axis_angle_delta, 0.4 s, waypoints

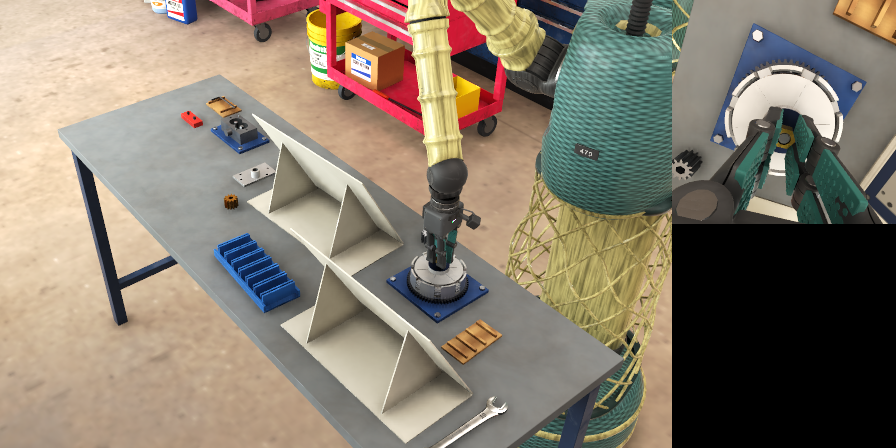R 583 -159 102, 0 1 -100, 100 -9 0, 15. Camera 1828 531 1301, -61 -49 -62, -62 78 -1

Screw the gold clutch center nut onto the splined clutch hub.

position: -0.2 0.1 -0.2; rotation: -0.42 0.50 -0.76 0.8; gripper: 3.0
